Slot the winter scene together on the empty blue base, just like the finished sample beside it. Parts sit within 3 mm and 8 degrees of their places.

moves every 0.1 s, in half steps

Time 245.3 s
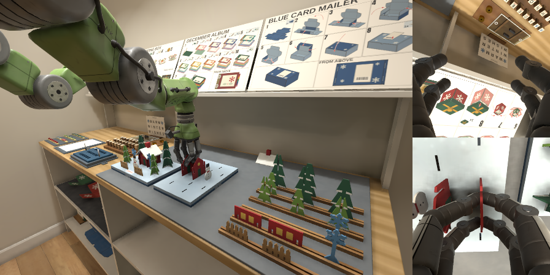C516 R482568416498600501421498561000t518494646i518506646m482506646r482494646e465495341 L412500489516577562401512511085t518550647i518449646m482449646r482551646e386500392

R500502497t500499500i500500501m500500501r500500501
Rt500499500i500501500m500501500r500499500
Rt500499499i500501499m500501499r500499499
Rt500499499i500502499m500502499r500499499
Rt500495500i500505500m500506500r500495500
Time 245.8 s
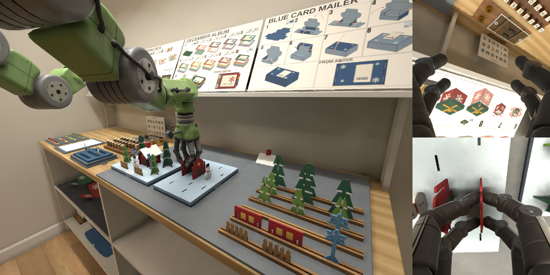C516 R482569416498600501421498561003t518491645i518510646m482509646r482491646e465495341 L412501489516577562401512511085t518550647i518449646m482449646r482551646e386500392

Rt500493501i500506500m500507500r500494500
R500496497501500501500t500496501i500504500m500505500r500496500
Rm500502500
R500494497
R500476497
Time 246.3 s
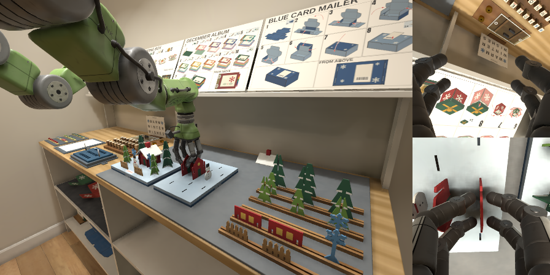C516 R482568416498600501421497561012t518486646i518514646m482515646r482486646e465495341 L412500489516577562401512511085t518550647i518449646m482449646r482551646e386500392

R500456497
R501446496
R504448490499496501500
R517466475500482500500
R530486456499468499500
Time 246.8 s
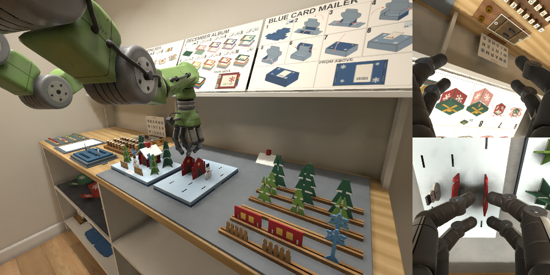C516 R484557413498600501416497554012t518486646i518514646m482515646r482486646e465495338 L412501489516577562401512511085t518550647i518449646m482449646r482551646e386500392

R535498445499462499500t500499500
R535500445500462500500
R535504445500462500500
R535504448500462497500
R535504448500462497500
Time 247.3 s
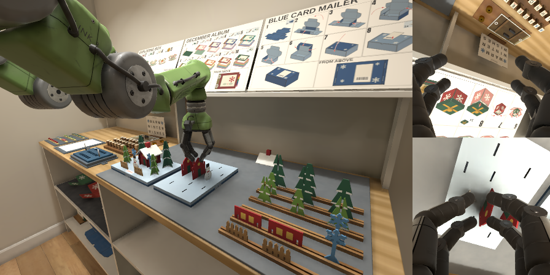C516 R493557399498600501402498521013t518485646i518514646m482515646r482486646e467499328 L412500489516577562401512511085t518550647i518449646m482449646r482551646e386500392

R534504446499462499500
R534502446499462499500
R534502446499462499500
R535504448500462500500
R537504446500462500500
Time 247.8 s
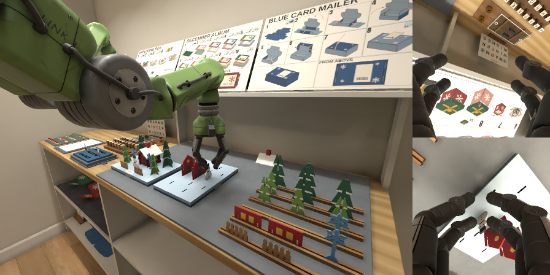C516 R503558386498600501401498486013t518485646i518514646m482515646r482486646e467501318 L412500489516577562401512511085t518550647i518449646m482449646r482551646e386500392

R535504445499462499500
R534504446499462499500
R534506449499462499500
R535508448500462497500
R535508448500462497500
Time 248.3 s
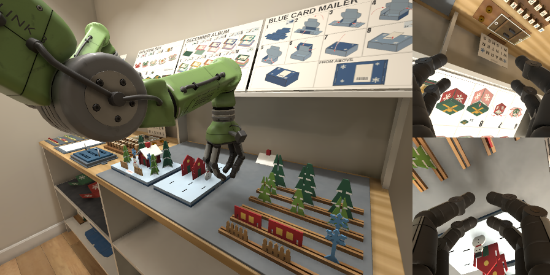C516 R512560372500600500412500452013t518485646i518514646m482515646r482486646e467502310 L412500489516577562401512511085t518550647i518449646m482449646r482551646e386500392

R532510448499462499500
R534512449500462500500 L500498497
R532514448500462500500
R530514453499464499500
R527514459499470499500
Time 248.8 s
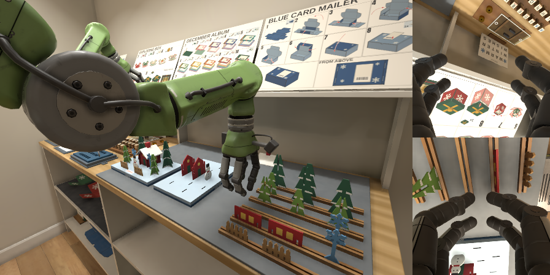C516 R520563360500600500431500427013t518485646i518514646m482515646r482486646e467503305 L412500489516577562401512511085t518550647i518449646m482449646r482551646e386500392

R516508473499482499500
hold
hold
hold
hold
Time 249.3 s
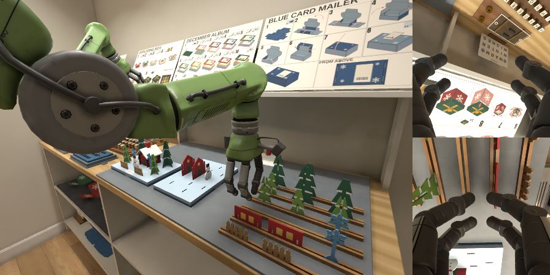C516 R523564357500600499437500422013t518485646i518514646m482515646r482486646e467503304 L412500489516577562401512511085t518550647i518449646m482449646r482551646e386500392

hold
R499500501
hold
R499500499
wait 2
R486506486503500500500
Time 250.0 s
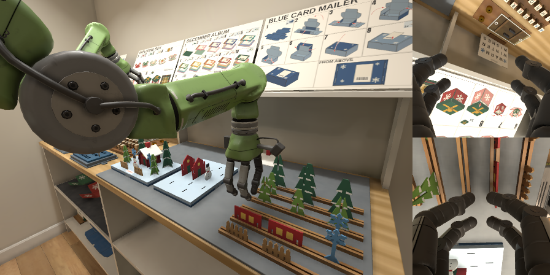C516 R522565357500600499437500422013t518485646i518514646m482515646r482486646e467503304 L412500489516577562401512511085t518550647i518449646m482449646r482551646e386500392

R472516475
R473532476
R486540486
R494538494
R499526499
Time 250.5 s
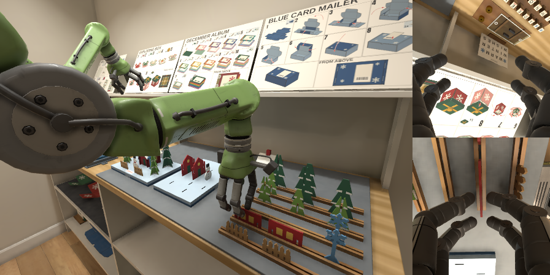C516 R518573353500600500437500422013t518485646i518514646m482515646r482486646e463506299 L412500489516577562401512511085t518550647i518449646m482449646r482551646e386500392

R499512499
R500502497
hold
Rt500502500i500498500m500498500r500502500
Rt500504500i500496500m500496500r500504500
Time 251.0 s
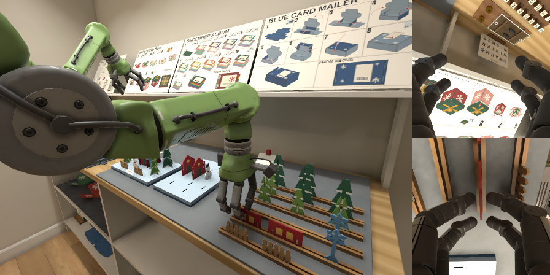C516 R518574353500600500437500422011t518486646i518514646m482514646r482487646e462506299 L412500489516577562401512511085t518550647i518449646m482449646r482551646e386500392

Rt500504500i500496500m500496500
Rt500504500i500496500m500496500r500504500
Rt500504500i500496500m500496500r500504500
Rt500504500i500496500m500496500r500504500
Rt500504500i500495500m500495500r500504500
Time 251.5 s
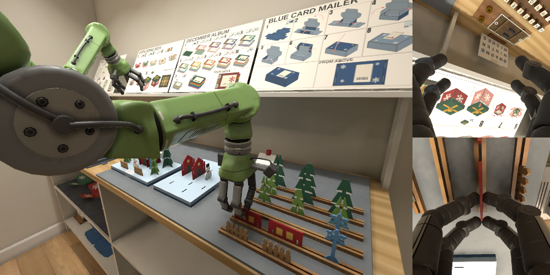C516 R518574353500600500437500422001t518492647i518509647m482508646r482493646e463506299 L412500489516577562401512511085t518550647i518449646m482449646r482551646e386500392

Rt500501500i500498500m500499500r500501500
Rt500512494i500481490m500483491r500517491
Rt500524484i500466476m500467477r500533477
Rt500531477i500458465m500459466r500541466
Rt500530479i500459467m500460468r500539468
Ri500458467r500539469
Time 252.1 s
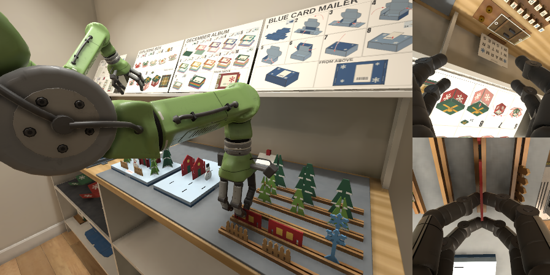C516 R518574353500600500437500422000t518495645i518507646m482505645r482496644e463506299 L412500489516577562401512511085t518550647i518449646m482449646r482551646e386500392

R499494499
R499486499
R496470504
R490458513
R472458537
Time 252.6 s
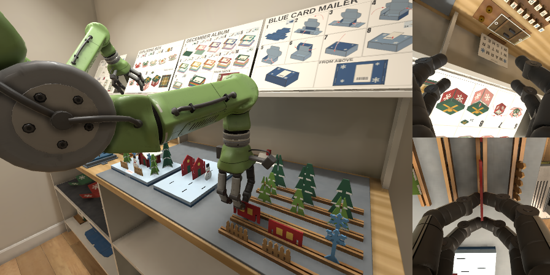C516 R517569355500600500437501422000t518495645i518507646m482505645r482496644e462505299 L412500489516577562401512511085t518550647i518449646m482449646r482551646e386500392

R455464562
R446470579
R442474584
R441476582
R441476582
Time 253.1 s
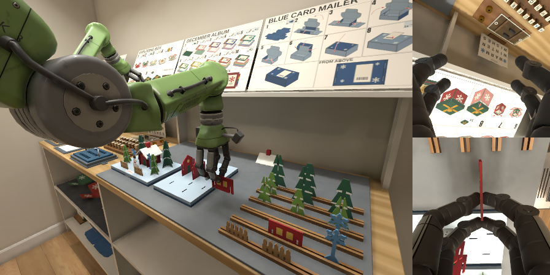C516 R503561375501600500437500422000t518495645i518507646m482505645r482496644e463503308 L412500489516577562401512511085t518550647i518449646m482449646r482551646e386500392

R441476582501498501500
R441476582
R442476581
R442474581
R442478581
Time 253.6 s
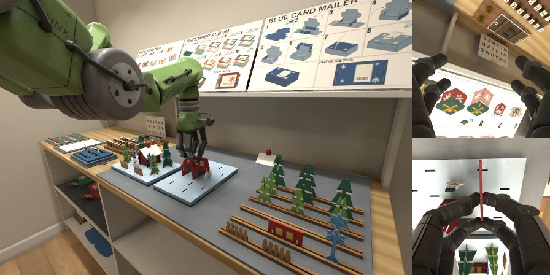C516 R487555397501600500438500422000t518495645i518507646m482505645r482496644e463498324 L412500489516577562401512511085t518550647i518449646m482449646r482551646e386500392

R445482578
R458498559
R472510537
R489514514
R499508501
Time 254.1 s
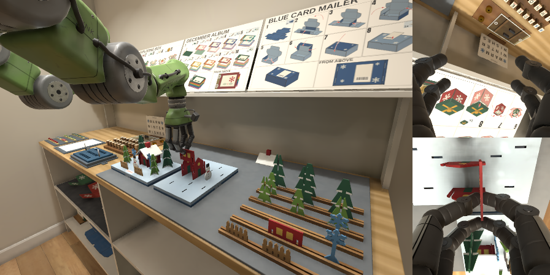C516 R477555412500600500438500422000t518495645i518507646m482505645r482496644e462494336 L412501490516577562401512511085t518550647i518449646m482449646r482551646e386500392

hold
hold
hold
hold
R501504499497502503500
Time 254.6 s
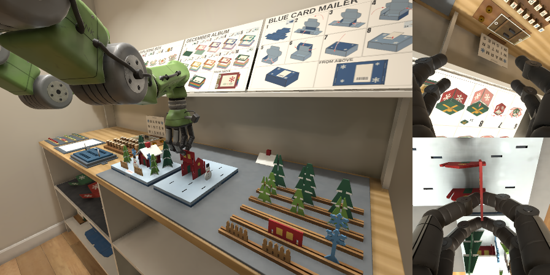C516 R477556411500600500438500422000t518495645i518507646m482505645r482496644e462494335 L412500489516577562401512511085t518550647i518449646m482449646r482551646e386500392

R501510499496502504500
R501510499
R500510497499500501500
R501508496
R500508494
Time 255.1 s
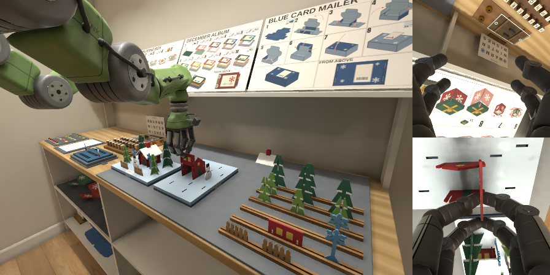C516 R477559412498600498437497422000t518495645i518507646m482505645r482496644e462494337 L412500489516577562401512511085t518550647i518449646m482449646r482551646e386500392

R500504497
hold
hold
hold
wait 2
R501498496
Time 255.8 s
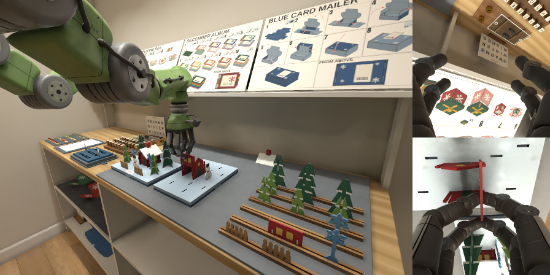C516 R477559412498600498437497422000t518495645i518507646m482505645r482496644e462494337 L412500489516577562401512511085t518550647i518449646m482449646r482551646e386500392

hold
hold
hold
R499516496
R499532496t500529481i500458466
R501530496
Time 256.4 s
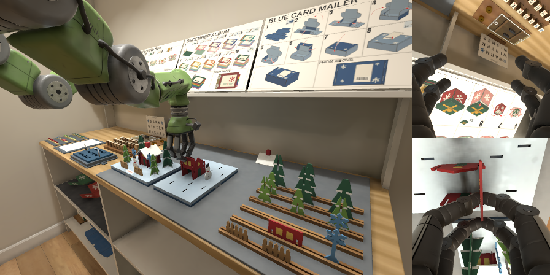C516 R477562411498600497437497422000t518495645i518507646m482505645r482496644e462495337 L412500489516577562401512511085t518550647i518449646m482449646r482551646e386500392

R501520499
R500524497
R500526497
R500520497
R501512496t500523486i500466476m500468478r500532478
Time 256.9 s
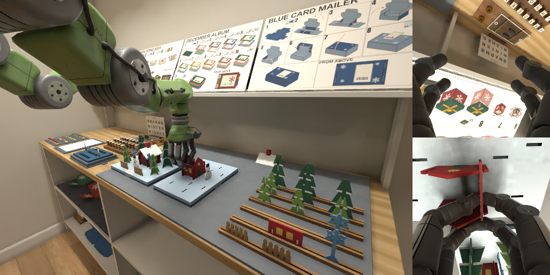C516 R477569412498600497437497422000t518495645i518507646m482505645r482496644e463496338 L412500489516577562401512511085t518550647i518449646m482449646r482551646e386500392

R500508494t500508496i500487494m500488494r500512494
Rt500499500i500500501m500500501r500500501
Rt500499500i500501500m500501500r500499500
Rt500499499i500501499m500501499r500499499
Rt500498500i500502499m500501499r500499499
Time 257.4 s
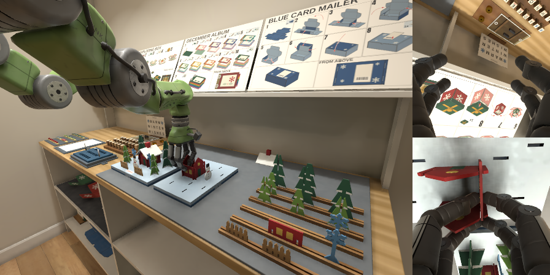C516 R477570411498600498437497422001t518492646i518509646m482507646r482493645e463496338 L412500489516577562401512511085t518550647i518449646m482449646r482551646e386500392

Rt500496500i500504500m500504500r500496500
Rt500494501i500505501m500505501r500495501
Rt500496501m500505501r500495501
Rr500496501
R500494497m500502501
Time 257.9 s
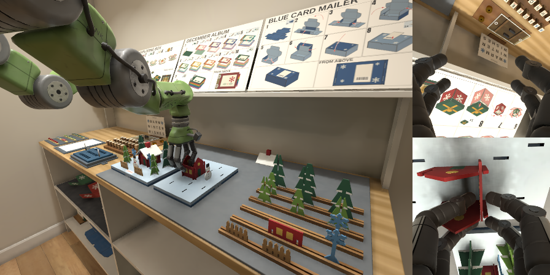C516 R477571411498600498437497422012t518486646i518514647m482513646r482488646e463496338 L412500489516577562401512511085t518550647i518449646m482449646r482551646e386500392

R500476497
R500458497m500501500
R501448499
R506446492
R525450472
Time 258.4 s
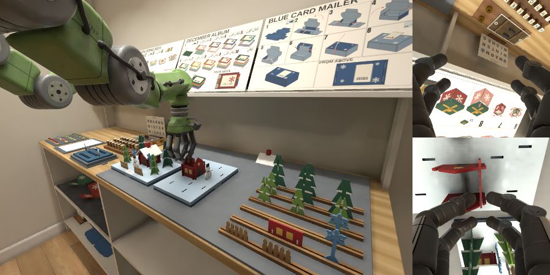C516 R478560411498600498437497422012t518486647i518514647m482514646r482486646e463495336 L412501489516577562401512511085t518550647i518449646m482449646r482551646e386500392

R545460446r500499500
R561474431
R569488422499500499500
R572498419
R571502418500500500500
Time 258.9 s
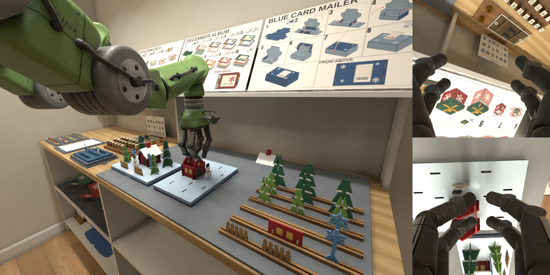C516 R491554396498600499437498422012t518486647i518514647m482514646r482486646e466498323 L412500489516577562401512511085t518550647i518449646m482449646r482551646e386500392

R572502419
R572500419499500499500
R571500421
R571500418500500497500
R571500418
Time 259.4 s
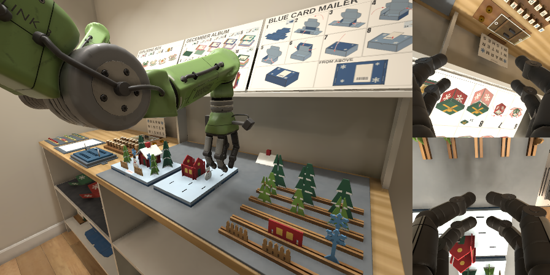C516 R512554373499600500437499422012t518486647i518514647m482514646r482485646e468500311 L412500489516577562401512511085t518550647i518449646m482449646r482551646e386500392

R569502419
R569508422
R569516422500498500500
R566528425
R562536429500500497500
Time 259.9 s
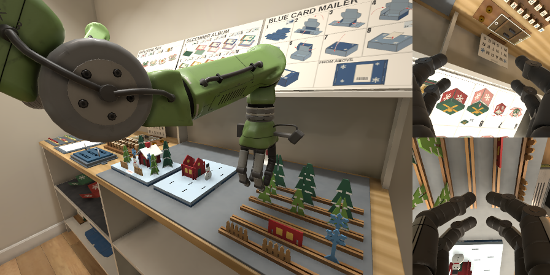C516 R529557355498600500438499422012t518486647i518514647m482514646r482485646e472501305 L412500489516577562401512511085t518550647i518449646m482449646r482551646e386500392

R549536442
R537532458
R520518477
hold
R499498499
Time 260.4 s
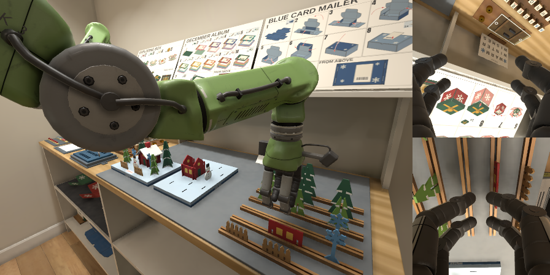C516 R540565344499600500438500422012t518486647i518514647m482514646r482485646e474502303 L412500489516577562401512511085t518550647i518449646m482449646r482551646e386500392

hold
hold
hold
R499500499
hold
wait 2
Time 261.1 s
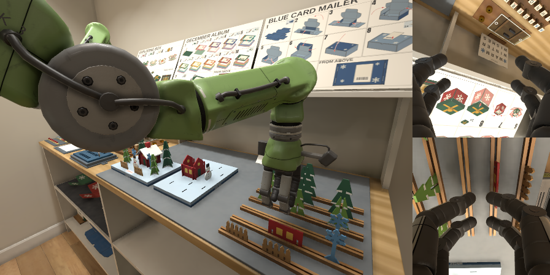C516 R540565344500600500438500422012t518486647i518514647m482514646r482485646e474502303 L412500489516577562401512511085t518550647i518449646m482449646r482551646e386500392

R484506487
R470516476
R475532477
R486540486
R493538493
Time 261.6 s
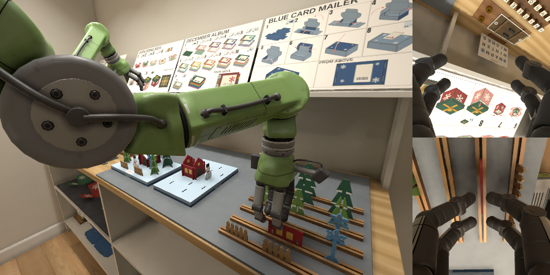C516 R535572340500600500438500422012t518486647i518514647m482514646r482485646e469505300 L412500489516577562401512511085t518550647i518449646m482449646r482551646e386500392

R497526497
R500512500
hold
hold
Rt500503500i500497500m500498500r500502500
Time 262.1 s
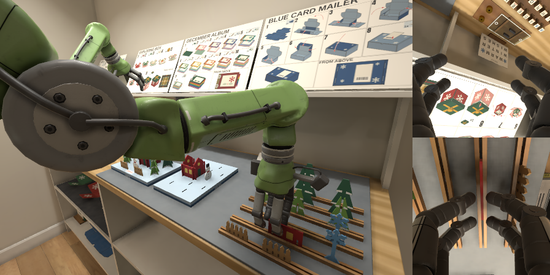C516 R535574340500600500438500422012t518486647i518514647m482514646r482485646e469505300 L412500489516577562401512511085t518550647i518449646m482449646r482551646e386500392

Rt500505500i500495500m500495500r500504500
R499500499t500505500i500495500r500504500
Rt500505500i500495500m500495500r500504500
Rt500505500i500495500m500495500r500504500
Rt500501500i500499500m500495500r500504500
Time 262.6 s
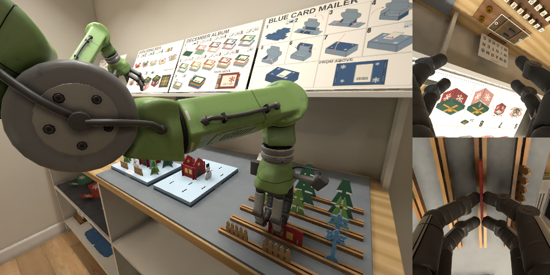C516 R535574340500600500437500422000t518493647i518509648m482507647r482491646e469505300 L412500489516577562401512511085t518550647i518449646m482449646r482551646e386500392

Rr500505500
Rt500503499i500496499r500501500
Rt500515493i500479490m500482490r500518491
Rt500526484i500463476m500466476r500533477
Rt500533476i500455463m500458464r500542465
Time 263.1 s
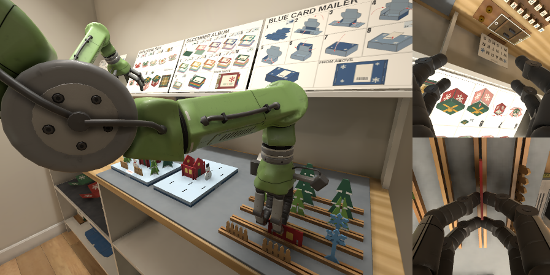C516 R535574340500600500438500422000t518495646i518507647m482504645r482494645e469506300 L412500489516577562401512511085t518550647i518449646m482449646r482551646e386500392

Rt500532478m500459466r500541467
R500498497m500460467
R500492497r500540468
R499484499
R499466499
